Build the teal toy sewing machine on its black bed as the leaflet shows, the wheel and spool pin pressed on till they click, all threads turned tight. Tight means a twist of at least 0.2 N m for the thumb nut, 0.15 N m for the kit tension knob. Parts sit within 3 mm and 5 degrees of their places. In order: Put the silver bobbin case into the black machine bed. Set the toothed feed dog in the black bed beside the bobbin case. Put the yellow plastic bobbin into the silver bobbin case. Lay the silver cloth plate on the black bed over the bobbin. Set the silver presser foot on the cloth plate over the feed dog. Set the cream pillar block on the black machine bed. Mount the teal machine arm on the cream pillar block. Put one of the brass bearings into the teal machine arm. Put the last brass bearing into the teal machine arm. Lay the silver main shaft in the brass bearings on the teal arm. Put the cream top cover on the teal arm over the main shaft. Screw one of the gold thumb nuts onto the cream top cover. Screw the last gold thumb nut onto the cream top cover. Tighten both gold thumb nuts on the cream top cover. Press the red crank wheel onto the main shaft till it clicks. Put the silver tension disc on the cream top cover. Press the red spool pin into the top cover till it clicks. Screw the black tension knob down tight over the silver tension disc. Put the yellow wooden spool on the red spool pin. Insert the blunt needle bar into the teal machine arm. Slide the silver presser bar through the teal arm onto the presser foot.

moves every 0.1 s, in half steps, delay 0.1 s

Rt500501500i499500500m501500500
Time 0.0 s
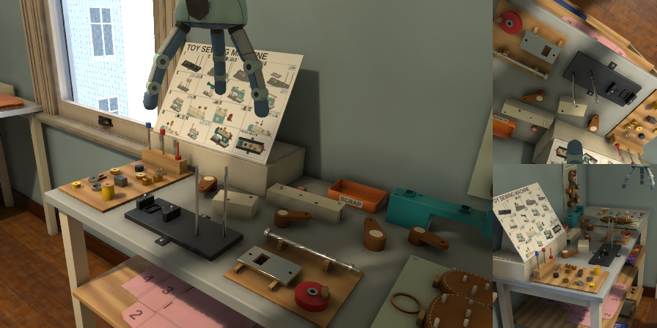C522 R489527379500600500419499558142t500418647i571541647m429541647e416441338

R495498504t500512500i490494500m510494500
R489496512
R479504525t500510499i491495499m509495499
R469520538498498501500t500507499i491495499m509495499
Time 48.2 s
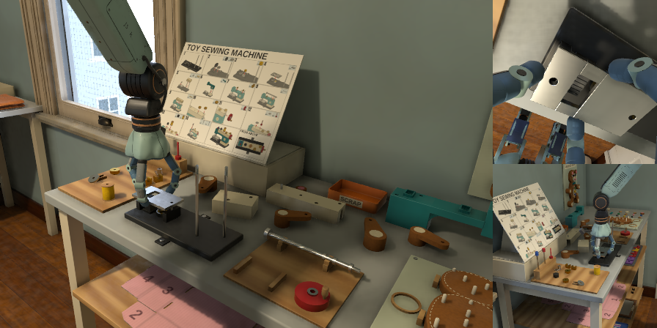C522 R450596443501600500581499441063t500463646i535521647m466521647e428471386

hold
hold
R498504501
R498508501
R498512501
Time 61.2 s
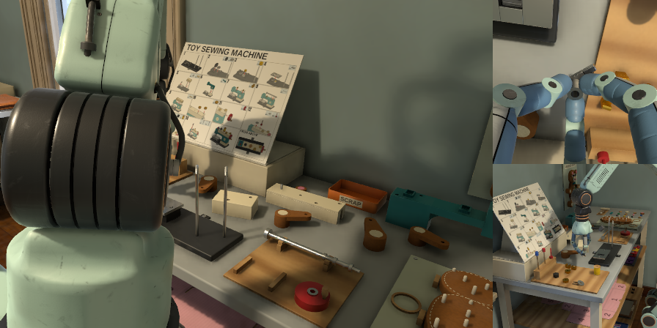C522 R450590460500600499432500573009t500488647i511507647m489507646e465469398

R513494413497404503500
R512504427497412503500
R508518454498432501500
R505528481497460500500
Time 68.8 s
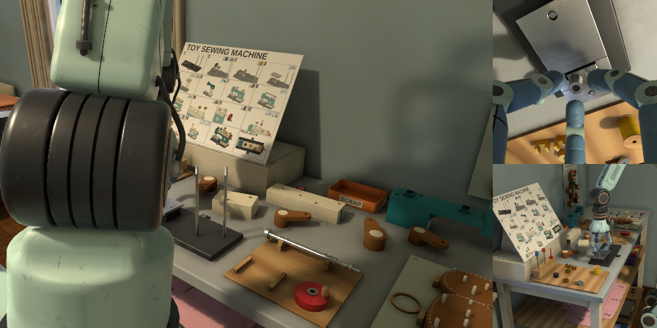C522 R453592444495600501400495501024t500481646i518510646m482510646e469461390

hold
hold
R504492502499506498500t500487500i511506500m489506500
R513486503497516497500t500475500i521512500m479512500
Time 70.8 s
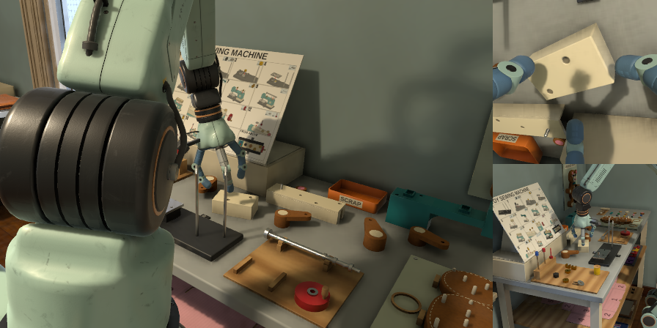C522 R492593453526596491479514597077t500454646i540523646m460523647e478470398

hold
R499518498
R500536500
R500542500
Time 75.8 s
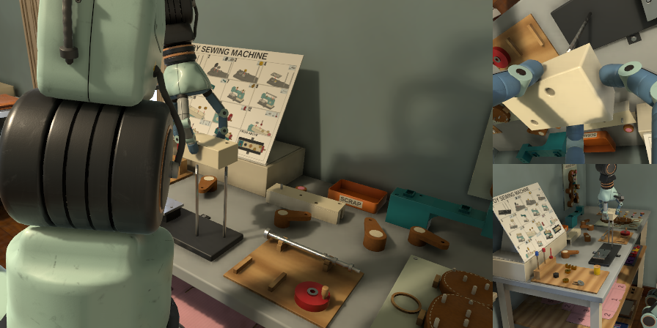C522 R479560422522596483513514598058t500461647i527516645m465520647e475445365

R500500500
hold
hold
R498498501497498500500
R498498501496498501500
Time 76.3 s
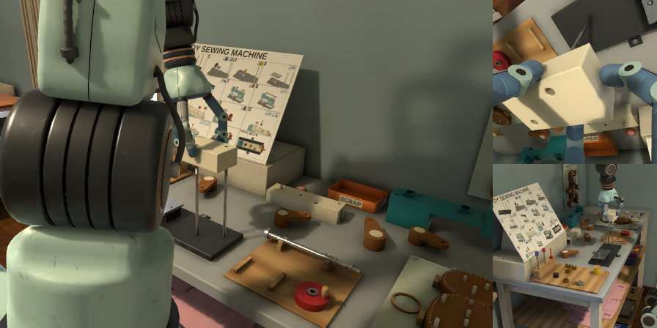C522 R479560421522596482513515598058t500461647i527516645m465520647e475446365

hold
hold
Ri492495498
hold
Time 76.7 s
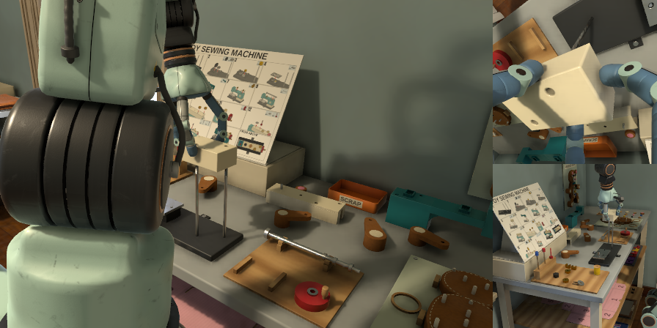C522 R479560422521596481512517598058t500461647i527516645m465520647e475446366

R500500500
R501504502
R501508502
R501510502
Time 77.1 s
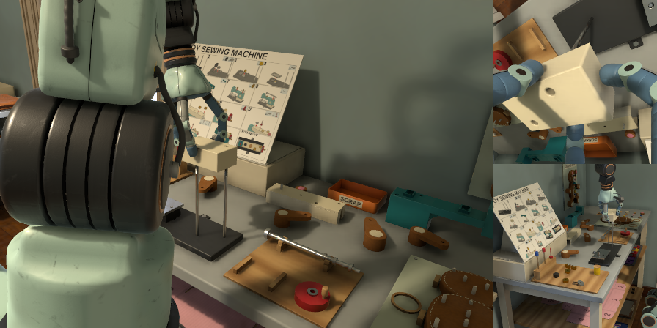C522 R479561422521596481512517598058t500462647i527516646m465520647e475446366

R500510500
R500508500
hold
hold
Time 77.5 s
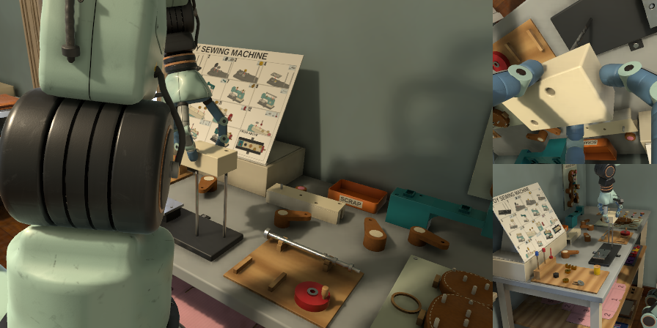C522 R480563422521596481512517598058t500462647i527516646m465520647e475447368

hold
R500506500
R500516500
R500518500
R500516500
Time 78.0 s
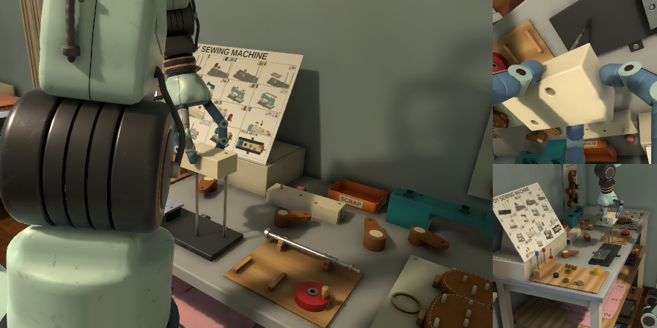C522 R480565422521596481512517598058t500462647i527516646m465520647e475447369

R500510500
Ri493495498
hold
hold
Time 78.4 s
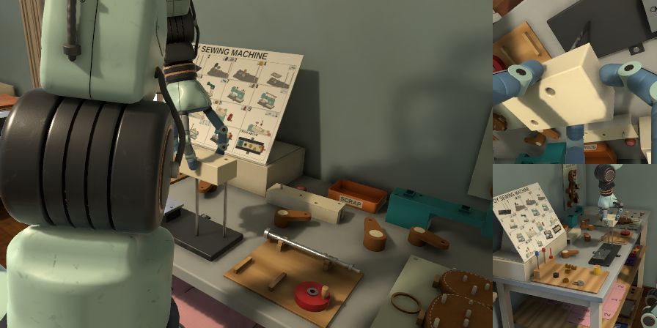C522 R480567422521596481512517598058t500462647i528516646m465520647e475448370

R500518500
R500540500500500497500
R500554500
R500556500
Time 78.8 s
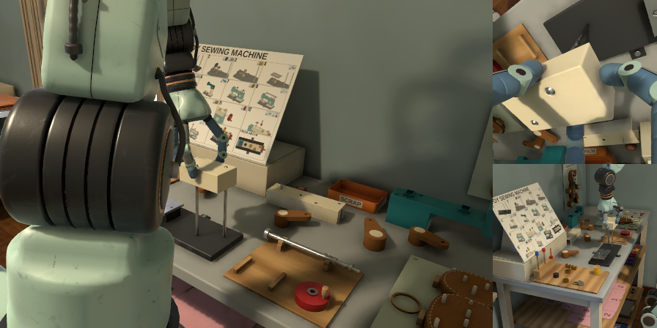C522 R480574422522596481513517598058t500461647i528516646m466520647e474450375

R500558500
R500560500
R500558500
R500558500
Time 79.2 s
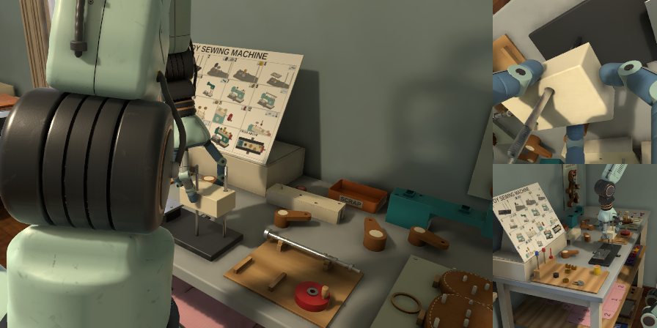C522 R480587422522596481513517598058t500461647i528516646m466520647e474456384

R500556500
R500554500501498502500
R500544500i494496498m515484494
R500530500
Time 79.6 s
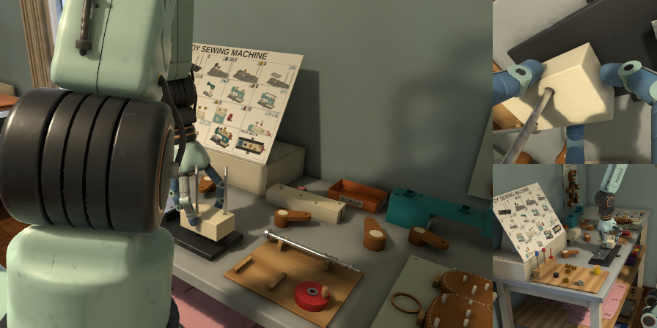C522 R480599422522596481512516598058t500461647i528516646m466520647e474463391

R501516502
hold
R500500500
hold
R500500500498500501500t500512497i496498499m512489496
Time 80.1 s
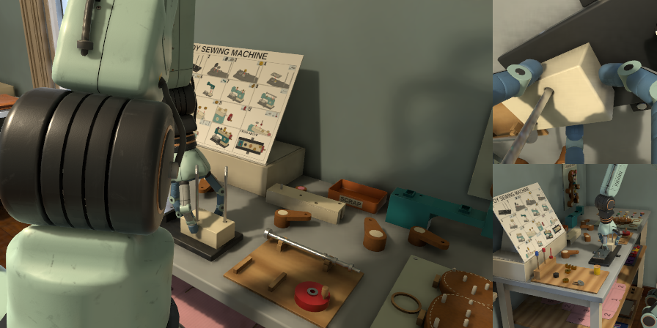C522 R480601422522596482512516598058t500461647i528515646m465520647e474464392

Rt500504499i499499500m504496499
Rt500499500i501500500m499500500
Rt500497500i503501500m497501500
Rt500495500i505503500m496502500
Rt500493500i511507501m494504500
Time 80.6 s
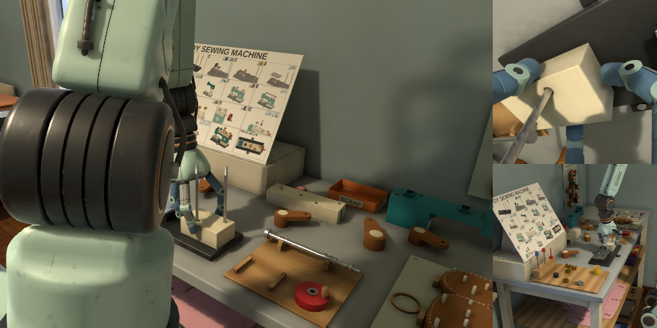C522 R480601422521596481512517598063t500458647i530516646m463521647e474464393

Rt500495500m496503500
Rt500499500m499501500
R500498500
R498490501i504503500
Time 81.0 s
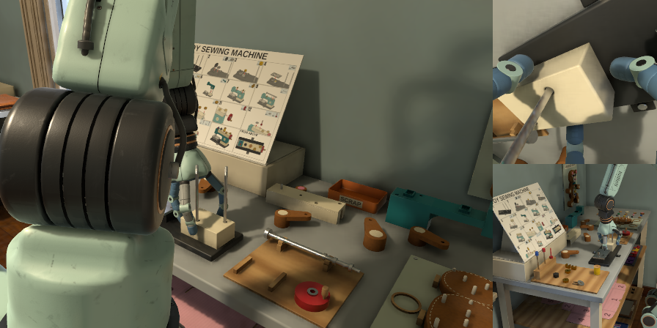C522 R480601421521596481512517598075t500453647i537521647m459524647e474464392

R498480501
R500472500i503502500
R500470500i501501500
R500482500i499500500
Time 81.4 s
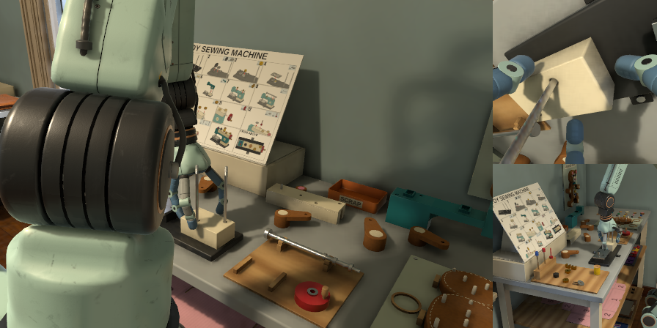C522 R480595422521596481512517598078t500454647i541524647m459523647e474461389

R500494500
Ri499499500
hold
R500496500t500495500i505502500m496502500
R500476500
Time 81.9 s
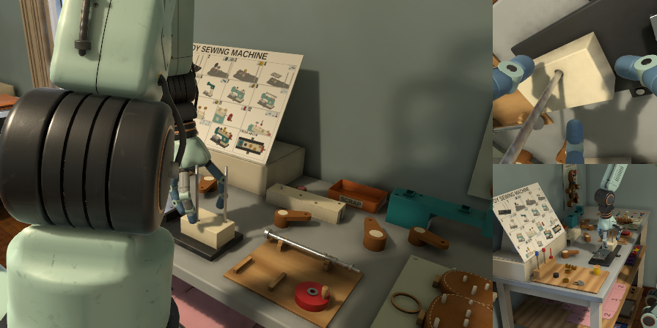C522 R480594422521596481512517598077t500453647i540523647m459523647e474460388

R500450500i504502500
R499424498
R500404500500502500500
R503394500502514499500
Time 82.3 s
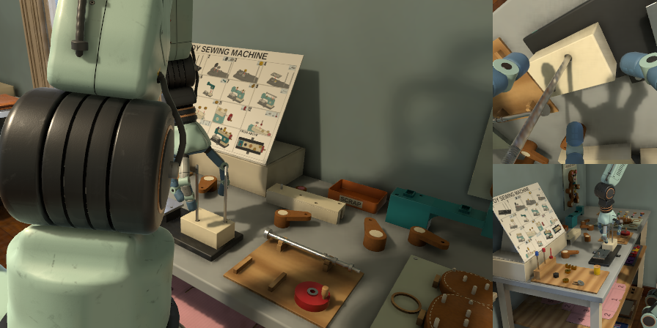C522 R479582422521596481512516598086t500449647i544525647m456525647e474452377

R507400499505530496500
R528414502509558492500
R555430506514582491500
R581454510514586491500
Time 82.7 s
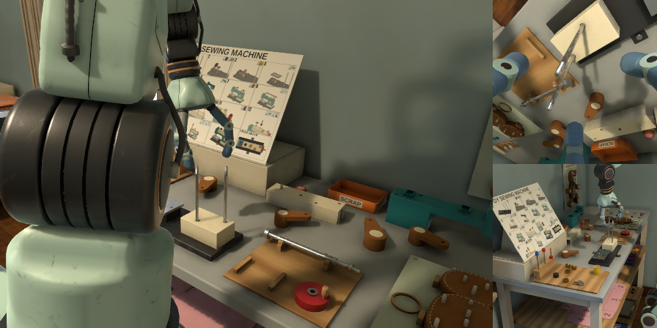C522 R483562422519596481542510590086t500449647i544525647m456525647e477446366

R600476513512582490500
R605490514512578490500
R608498514511576491500
R607500512511574491500
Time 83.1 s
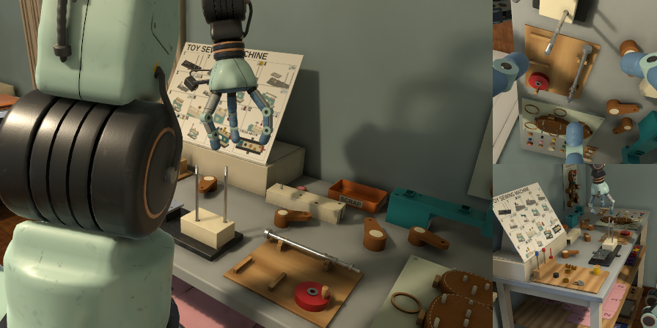C522 R504556425512597480587499549086t500449647i544525647m456525647e484447367

R607500512509574489500
R605500514509572489500
R605502514509572489500
R605502514509574489500
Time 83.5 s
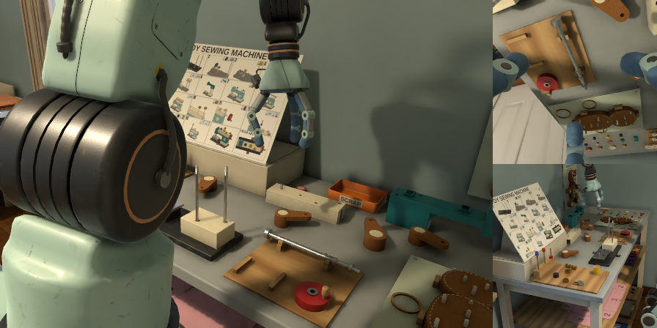C522 R528556428507598481599491494086t500449647i544525647m456525647e494452372

R607500512509574492500
R607500512509574492500
R607500512509574492500
R607502512508574491500
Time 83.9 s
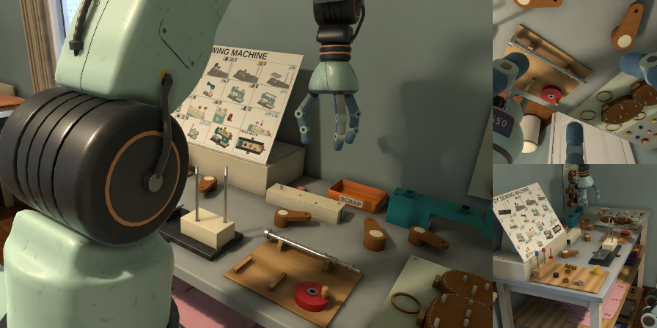C522 R550557431503599484581488442086t500449647i544525647m456525647e505459376

R607502512508574491500
R604500512509570492500
R607500512509572492500
R607500512508572494500
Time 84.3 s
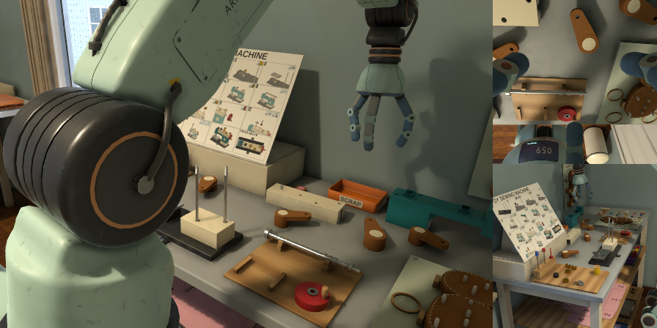C522 R574556434500599489537490407086t500449647i544525647m456525647e519471380

R602504513507572496500
R600514513509576495500
R593528511509580495500
R569556508509580495500
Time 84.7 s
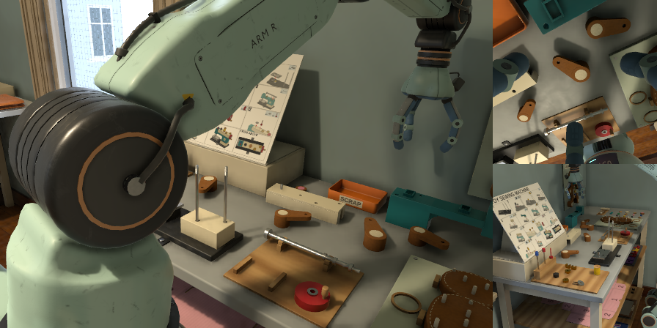C522 R596559437498600495480495402086t500449647i544525647m456525647e533491383

R542586507509574495500
R518598506506546498500
R504596502
R500580500
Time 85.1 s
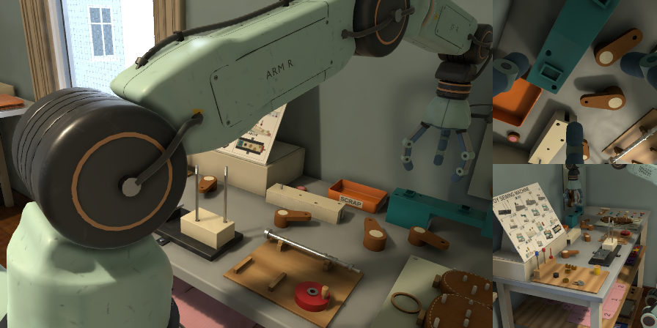C522 R604577438498600500441499419086t500449647i544525647m456525647e538501384

R500558500
R500530500
hold
hold
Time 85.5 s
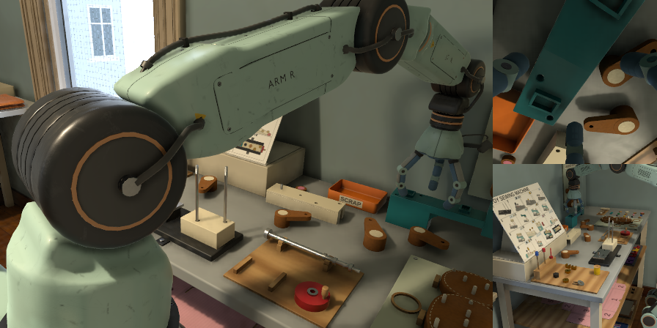C522 R604587438499600500441499419086t500449647i544525647m456525647e539504385

hold
hold
R503514503
R504530505
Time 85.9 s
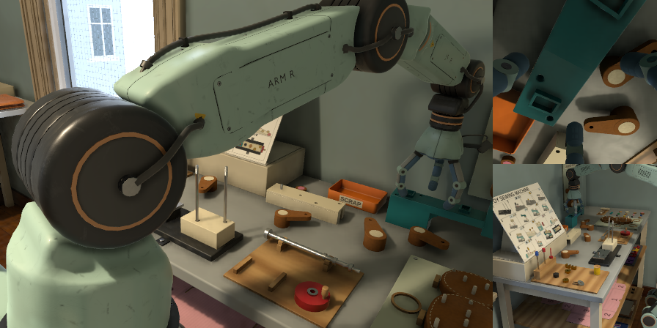C522 R604588438499600500441500419086t500449647i544525647m456525647e539505385

R503534503
R501526502
R500514500
hold
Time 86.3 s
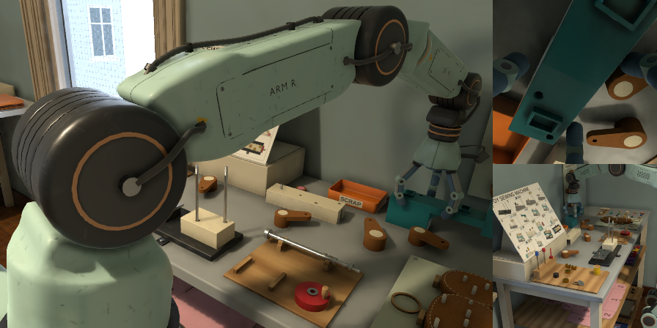C522 R604594438499600500441499419086t500449647i544525647m456525647e540508386

hold
hold
Rt500512500i490494500m510494500
hold
Rt500512500i490494500m510494500
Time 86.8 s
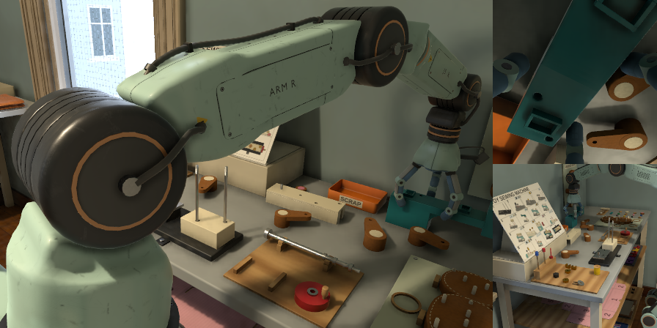C522 R604594438499600500441499419075t500455647i540523647m460523647e540508386

Rt500502499i497498499m503498499
Rt500509497i491494497m509494497
Rt500516496i484488495m516489495
R500500500t500518496i484487495m516488495
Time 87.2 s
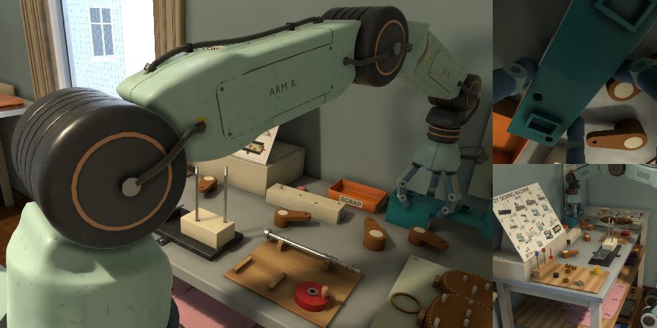C522 R604594438499600500441499419064t500457646i533521646m467521646e540508386

Rt500522495i486486495m514486495
Rt500523494i491485496m509486496
Rt500521495i493484496m506485497
Rm506484497
Ri494483496m505484496
hold
